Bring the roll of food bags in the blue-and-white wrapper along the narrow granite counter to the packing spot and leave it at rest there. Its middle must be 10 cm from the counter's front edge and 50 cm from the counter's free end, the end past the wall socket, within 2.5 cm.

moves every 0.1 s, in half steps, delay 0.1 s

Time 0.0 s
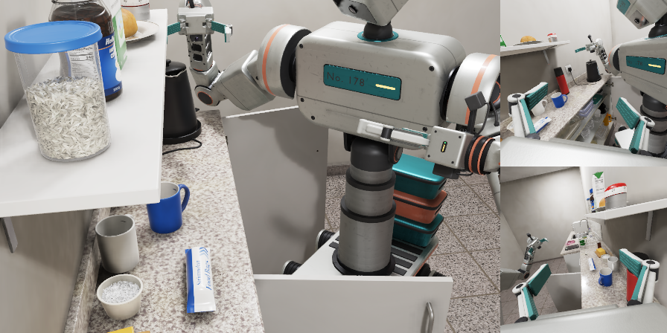C529 R465592583508507401400497492144e464663686 L560611480431507572568541561144e642675465

hold
L498500501504496498500
L496498502506492494500
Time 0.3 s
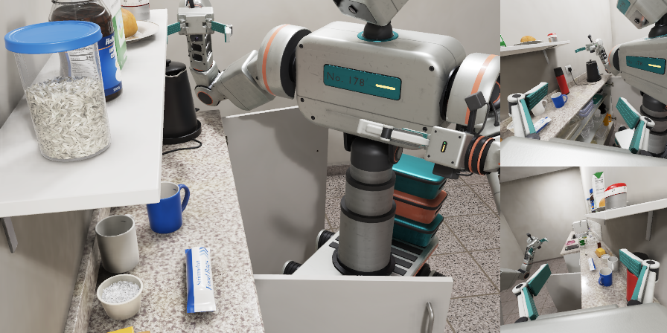C529 R465592583508507401400497492144e465663686 L559611480431507572568541561144e642675465

L492498502512484489500
L488496502518478483500
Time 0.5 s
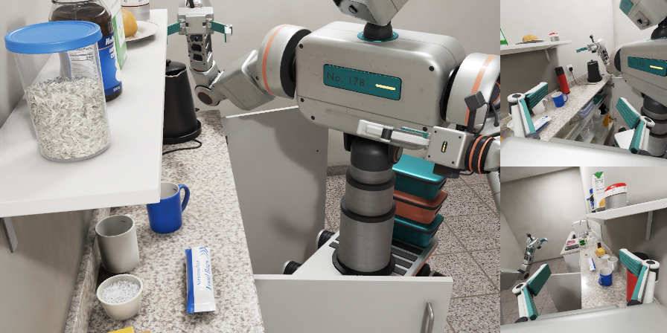C529 R465592583508507401400498492144e465663686 L559611480429507570567538564144e642676465

L484498504522472479500
L482496505523468476500
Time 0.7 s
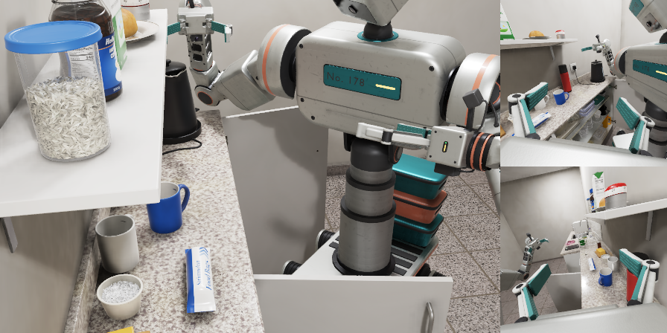C529 R465592583508507401400498492144e464663686 L558611481425507566564531570144e643677466

L480498504523464476500
L479498503523464476486
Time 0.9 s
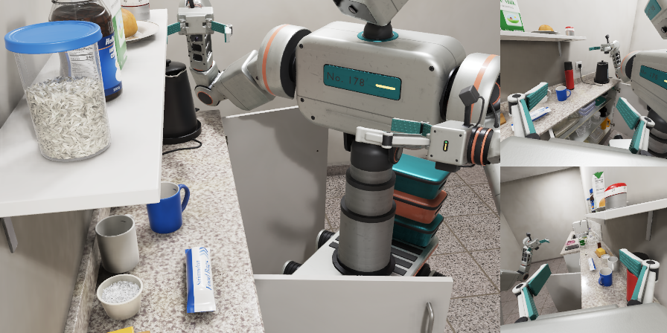C529 R465592583508507401400498492144e464663686 L556611481420509559559521578144e644678467

L477498504523464476500e506498499
L476498502521462477469e503490494
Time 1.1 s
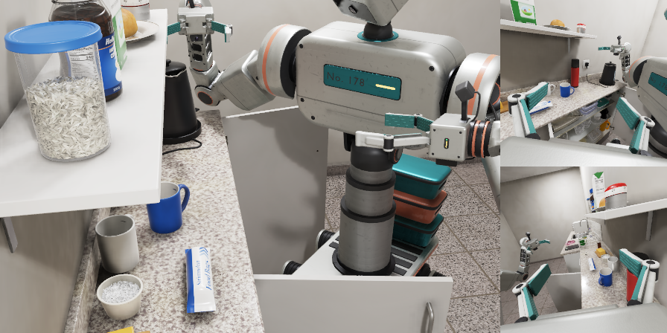C529 R465592583508507401400498492144e464663686 L555610481414511550552512585143e645678467

L476500502520462475500e502484487
L476500502519462476482
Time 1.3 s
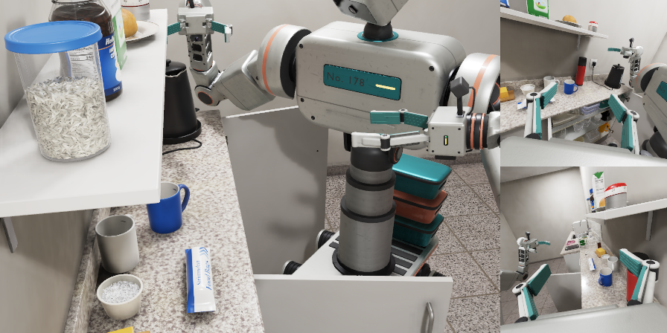C529 R465592583508507401400498492144e464663686 L552610482410515542542503591113e645677467

L473502501519462476500
L470502500518460479480
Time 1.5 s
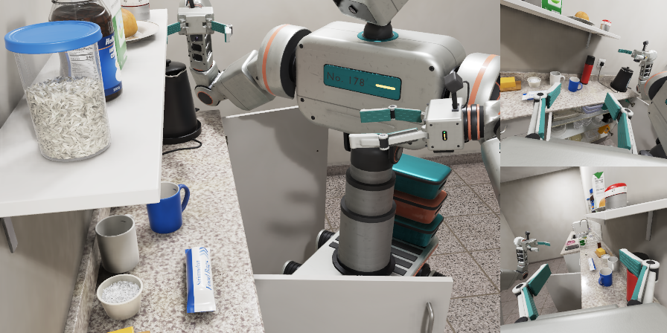C529 R465592583508507401400497492144e464663686 L550610482407519532532495595096e646675466

L470504499518458479500
L470504499516458480494
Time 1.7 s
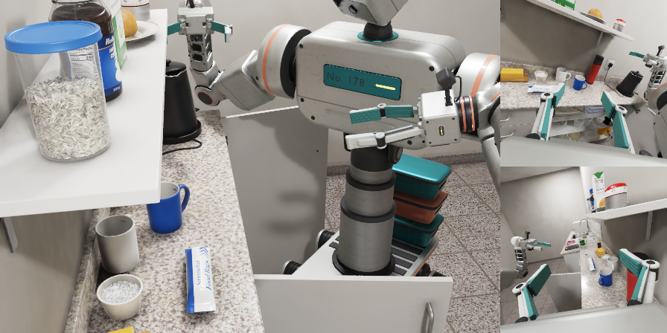C529 R465592583508507401400497492144e464663686 L548611482406524523520489597080e646672463

L467506498515458478500
L465506499513458479500
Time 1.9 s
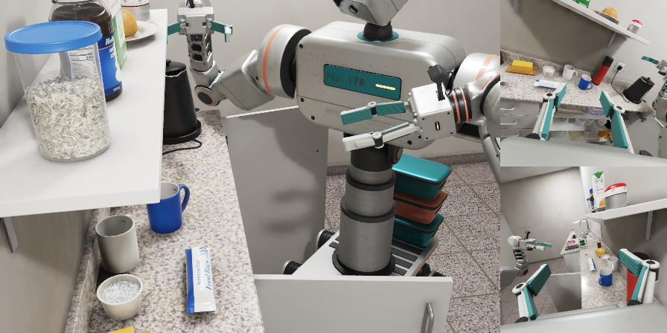C529 R465592583508507401400497492144e464663686 L545611482405529512507483598077e645667460

L462510498514456481500e462418459
L461510496514456481500e449416462
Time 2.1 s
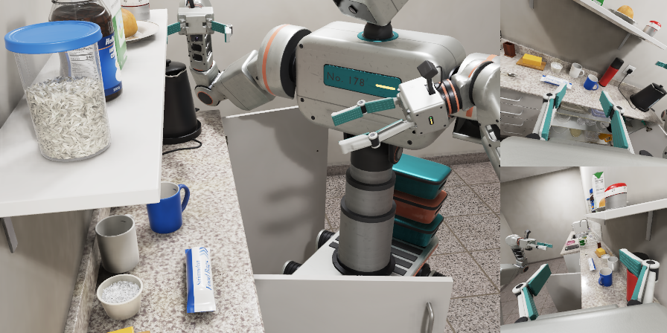C529 R465592583508507401400498492144e465663686 L542612482406535502494479598077e643661457

L458512494514456483500e442410466
L455514493512454484500e448392467
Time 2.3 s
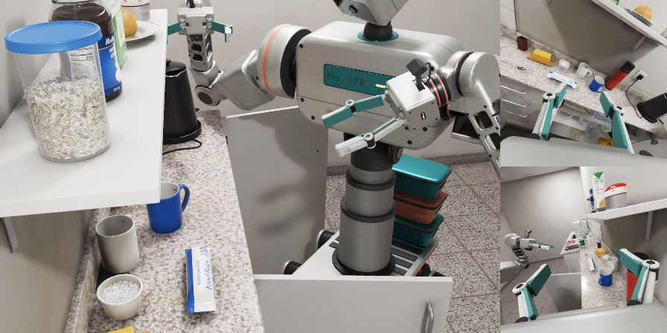C529 R465592583508507401400497492144e465663686 L539613481409540491480476595077e639654453

L450518493512454484500e454376470
L450518491510454485500e453364478
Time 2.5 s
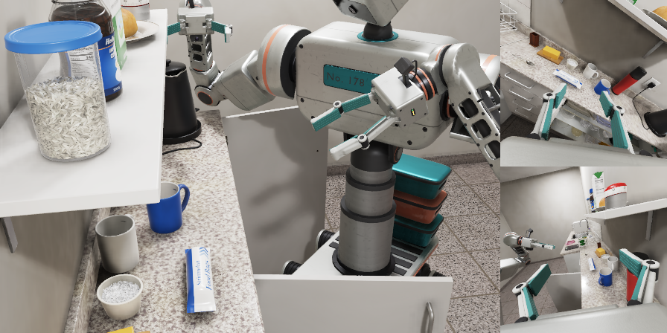C529 R465592583508507401400498492144e464663686 L534614481413545481467474590077e635646451

L447522490510454485500e447364486
L443526488511454487500e437370498
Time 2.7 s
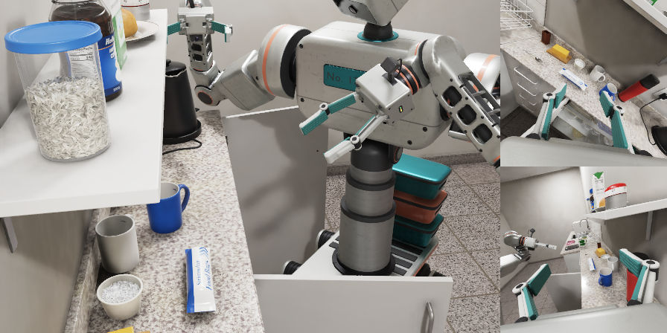C529 R465592583508507401400497492144e464663686 L530616480418549471454473584077e631635448

L439530488512454489500e431372508
L437534485510452490500e426370520
